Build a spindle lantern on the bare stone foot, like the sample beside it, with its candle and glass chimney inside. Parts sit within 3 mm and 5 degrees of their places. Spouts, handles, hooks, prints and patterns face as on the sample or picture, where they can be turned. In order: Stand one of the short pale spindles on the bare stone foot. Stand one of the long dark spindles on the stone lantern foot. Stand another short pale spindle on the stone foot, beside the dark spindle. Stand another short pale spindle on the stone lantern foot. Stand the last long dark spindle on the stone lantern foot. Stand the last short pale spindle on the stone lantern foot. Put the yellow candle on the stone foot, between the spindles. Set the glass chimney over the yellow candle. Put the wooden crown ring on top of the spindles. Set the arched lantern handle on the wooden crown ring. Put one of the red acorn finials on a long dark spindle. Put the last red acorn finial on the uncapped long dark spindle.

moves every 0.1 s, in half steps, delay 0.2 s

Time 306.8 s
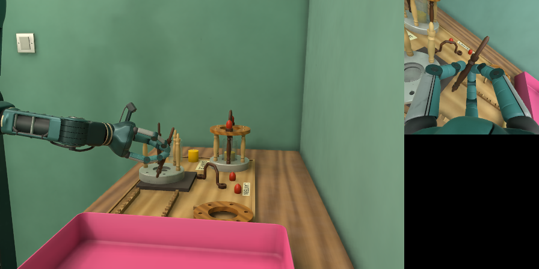C512 R473563493595527517516504401006t500478652i505503651m495503652e358529474

R487502548502494468500
R483508533500494475500
R483512518500496484500
R490508508500498492500
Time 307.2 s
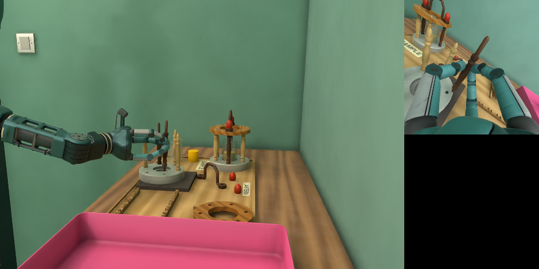C512 R470563504598504521521500402006t500478652i505503651m495503652e359530471

hold
hold
hold
hold
hold
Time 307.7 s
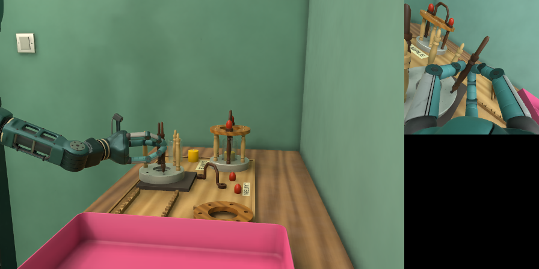C512 R469564505598500522522500402006t500478652i505503651m495503652e359530471

hold
R504506501
R506514502501500502500
R504518501
R500520500
R498524499
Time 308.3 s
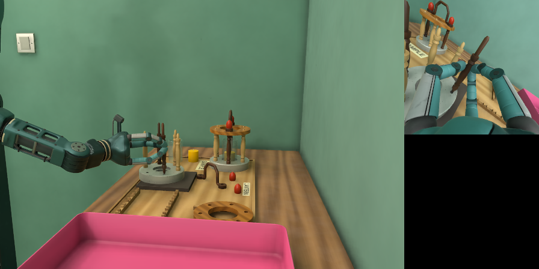C512 R469565505598501522522500402006t500478652i505503651m495503652e361530471

R498528499
R498534499
R498538499
R498542499
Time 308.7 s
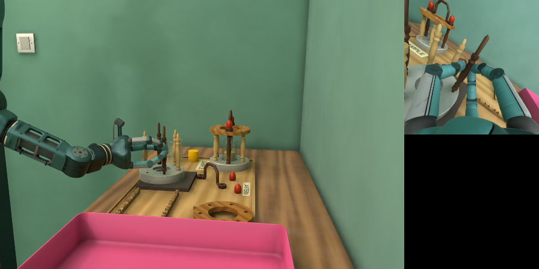C512 R470567505598498522522501402006t500478652i505503652m495503652e364530471

R496542499
R496536499
hold
hold
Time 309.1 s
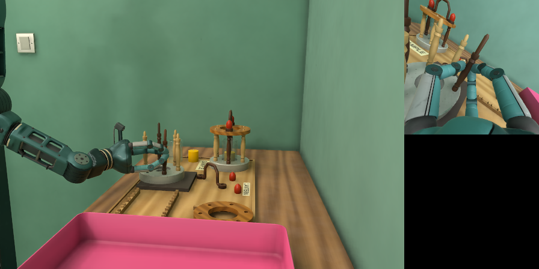C512 R470570505597497522522501402006t500478652i506503652m496503652e367531471

R496516499
R496502499t500521490i476486481m525485479
R496500499t500507497i491495495m510494494
Rt500499500i501500500m500500499
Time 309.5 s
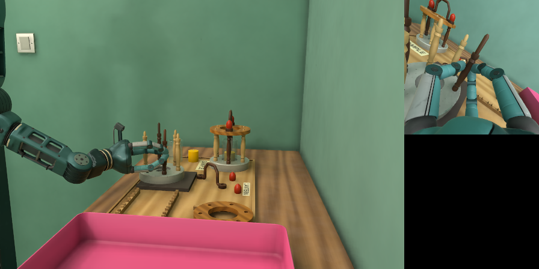C512 R470569505598499522522501402006t500478652i505503651m495503652e365531471

Rt500499500i501501500m499500500
Rt500499499i502501499m499500499
Rt500499499i502501499m499501499
Rt500495500i506503500m495503500
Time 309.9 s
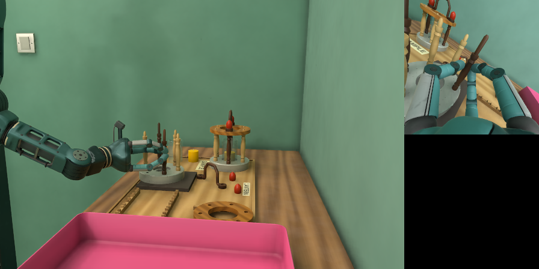C512 R469569505598501522522501402011t500475652i507504652m493504653e364530471

Rt500489500i514508500m484509499
Rt500491501i514508501m480512499
Rt500496500m487508500
Rt500502501m495503501
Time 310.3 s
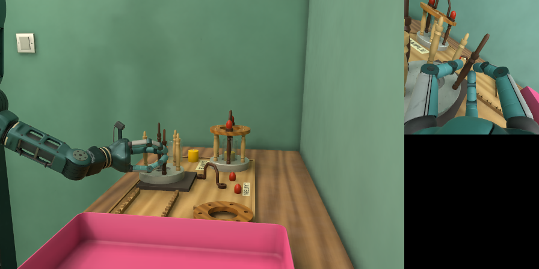C512 R469570505598501522522500402028t500468652i515509652m485508652e364530471

Rt500504500
Rt500505500
Rt500505500
Rt500504500
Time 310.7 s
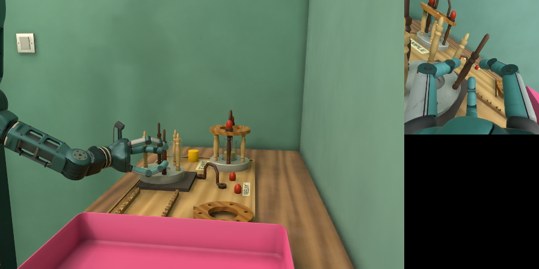C512 R469570505598501522522500402040t500468653i523513652m476514653e364530471

R498500499i498499500m503498500
R487500495m502499500
R476502488499500502500t500507498i491495497m509495497
R478508472500502506500t500502500i499499500m501499500
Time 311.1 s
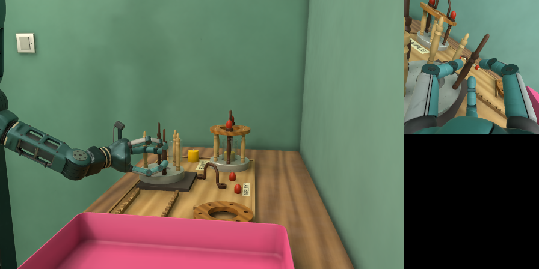C512 R469570505598501522522500402036t500473653i522513652m478513653e362530471

R486512451501502513500t500505499i495497498m506497498
R490516427499504520500t500500501i503502501m497502501
R492520413497506528500
R494522414498506532500
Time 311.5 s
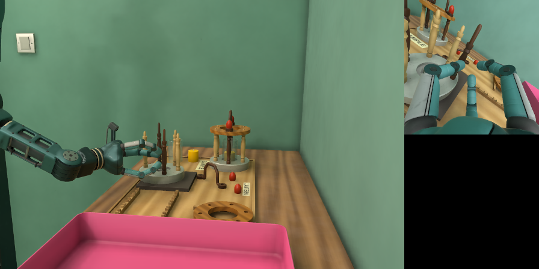C512 R465572496598508521521502402026t500477652i518510651m482510651e358529476

R497518418499506535500t500499500
R499512425499508537500
R499510434499508537500
R501506440497508536500
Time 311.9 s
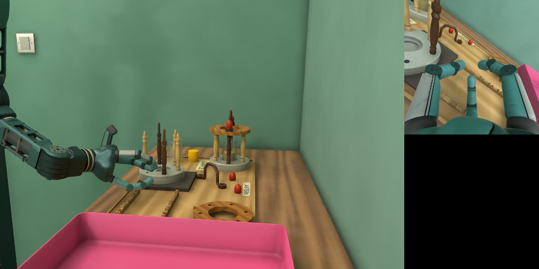C512 R463577478593532517516505401031t500476652i520512652m479512652e361530481

R504504445497508536500
R503504449499506537500
R504504453499506535500
R505502456497508534500
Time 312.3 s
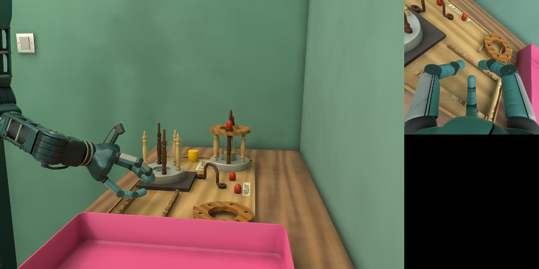C512 R462579465582557511508507401031t500476652i520512652m479512652e367531479

R506502460497506536500
R506500462499506537500
R505500464499508535500
R507500467499506535500
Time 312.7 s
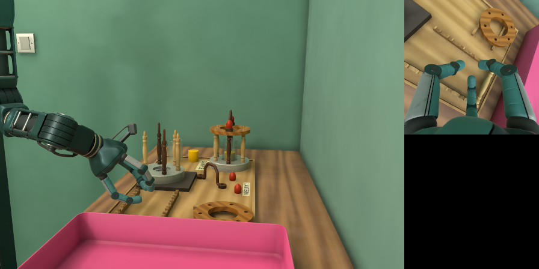C512 R463580455564577507502507400031t500476652i521512652m479512652e375531473

R508500469499506537500
R508500469497506536500
R508502471497506534500
R509502473499506535500
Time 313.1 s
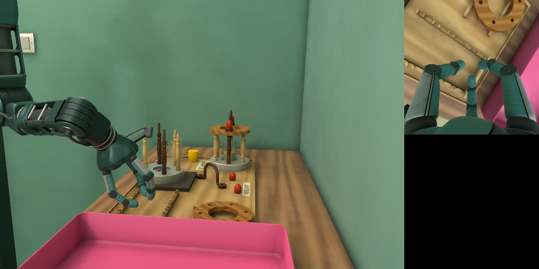C512 R463580447541591503495506400031t500476652i521512652m479512652e386530465

R509502475499506537500
R507504479497506534500
R507508481498506531500
R504512486498504522500
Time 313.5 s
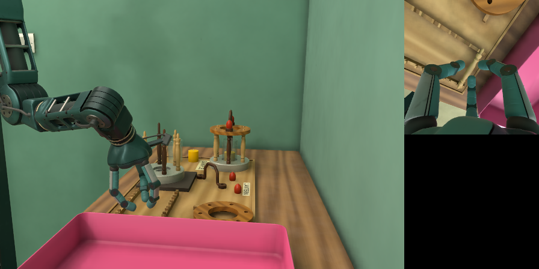C512 R464581441515599501489503401031t500476652i521512652m479512652e399527458

R500512492498502514500
R499508496
hold
hold
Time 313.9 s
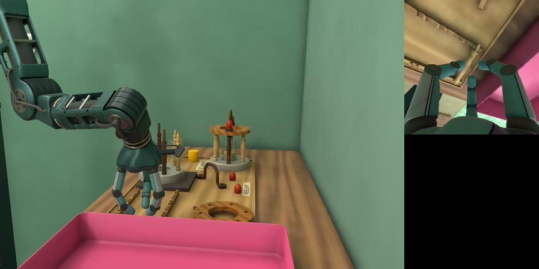C512 R464584439500600500486500401031t500476652i521512652m479512652e405524455

hold
hold
R499514502
R499526502502500501500
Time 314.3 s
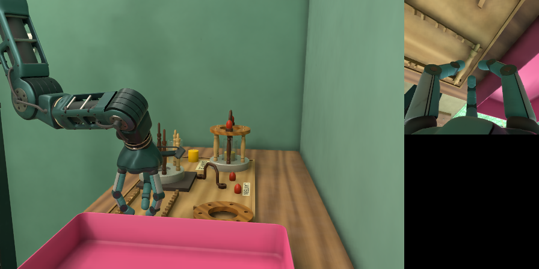C512 R465584439500600500486500401031t500476652i521512652m479512652e405524455

R499530502
R500526500
R500516500
hold
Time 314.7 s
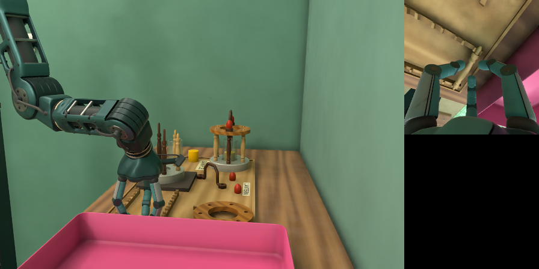C512 R464590439500600501486501401031t500476652i521512652m479512652e405524455

hold
Rt500502500i499499500m502499500
Rt500505500i497498500m504498500
hold
Rt500499500i497498500m504498500
Ri497498500m504498500
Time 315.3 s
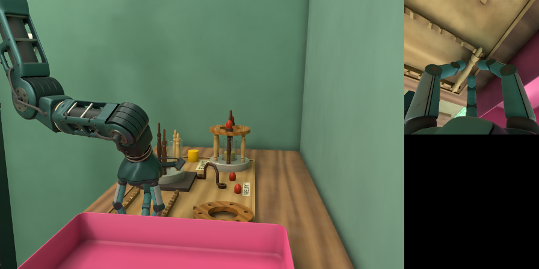C512 R464590439500600501486501401027t500478653i519511652m481511652e405524455

Ri497498500m504498500
Ri496498500m504498500
Ri496498500m504498500
Ri496498500m504498500
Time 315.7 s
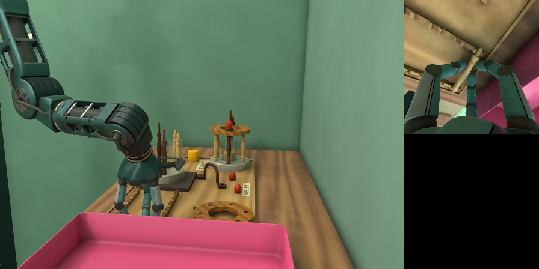C512 R464590439500600501486501401022t500476653i516509652m485508652e405524455

Ri496498500m504498500
Ri496498500m504498500
Ri496498500m505497500
Ri496498500m505497500
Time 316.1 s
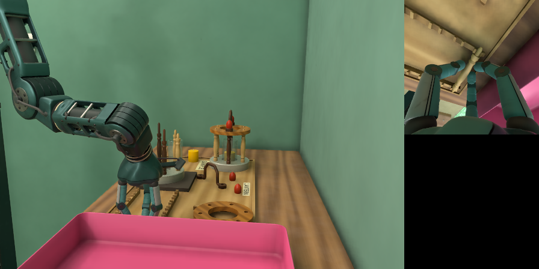C512 R464590439500600501486501401016t500476653i511507652m489506653e405524455

Ri496498500m505497499
Ri496497500m505497499
Ri499499499m503498498
Rt500512495i487493491m515491490
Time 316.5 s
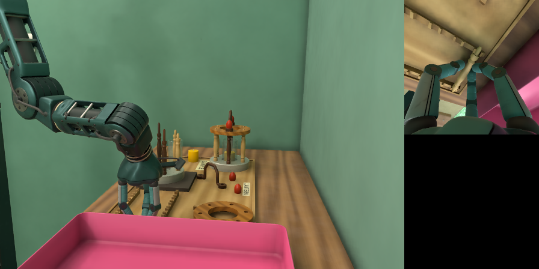C512 R464590439500600501486501401012t500475653i508505653m492504653e405524455

Rt500522489i476486480m526485479
Rt500529485i469482472m533481470
Rt500527485m532482471
Rt500526486
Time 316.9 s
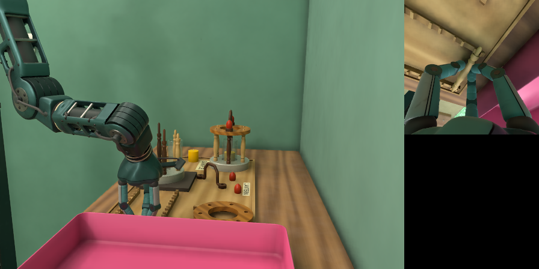C512 R464590439500600501486501401007t500478652i506503651m494503652e405524455

Ri471483474
hold
R500498500
R500490500501500498500
R499480502502498494500
R497480503502496486500
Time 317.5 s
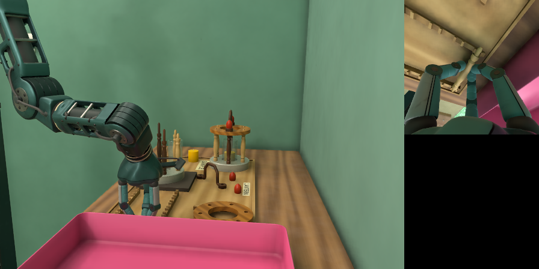C512 R464590439500600501486501401006t500478652i505503651m495503652e405524455

R496482507504492478500
R494484515507490473500
R494482521508488469500
R495480528509488467500
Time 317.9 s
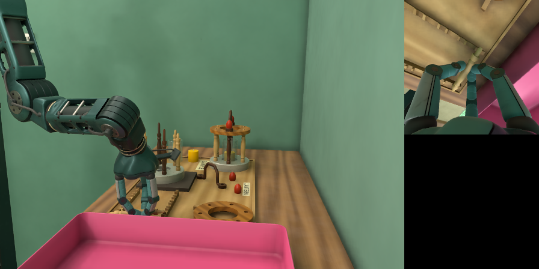C512 R464585440513599503491504401006t500478652i505503651m495503652e398527457

R495478534507488465500
R494478540507488467500
R493478544509488467500
R492478547509490467500
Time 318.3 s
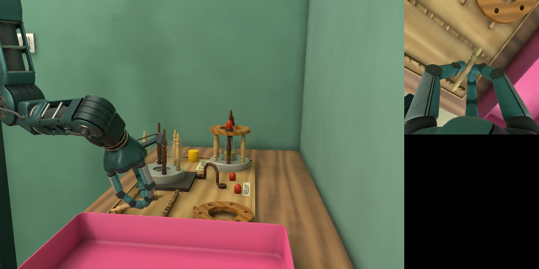C512 R464581447537592511502511401006t500478652i505503651m495503652e388530463

R493476552509490467500
R492476556507488467500
R491478560507488465500
R492478564509488465500
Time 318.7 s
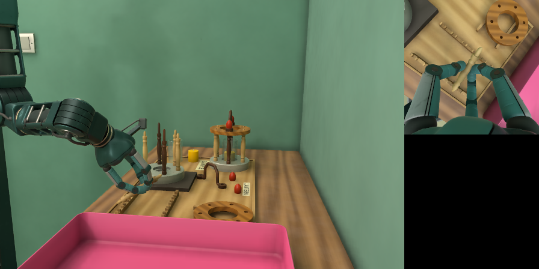C512 R463575458558579520513514402006t500478652i505503651m495503652e378531470

R492478564509488467500
R491478566509488467500
R492478568509488467500
R492480568507488467500
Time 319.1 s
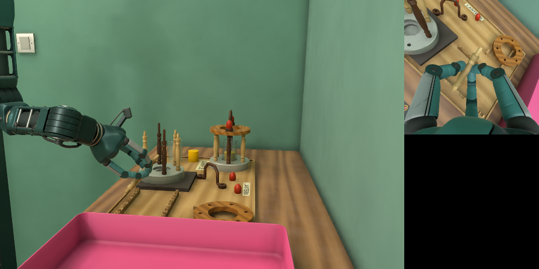C512 R462569473574561529526515405006t500478652i505503651m495503652e369531477

R490482570507488467500
R490484570509488467500
R491486568509488465500
R491488566507486465500
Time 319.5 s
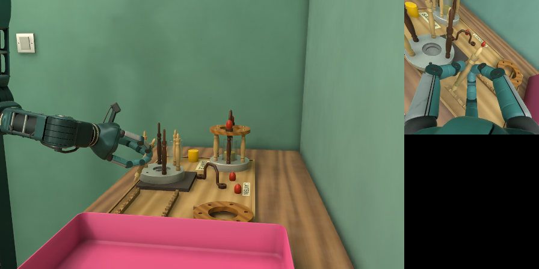C512 R460564489584539539538511408006t500478652i505503651m495503652e361530479

R490492563507486467500
R490500555508488469500
R491506541508490471500
R493508525506492479500
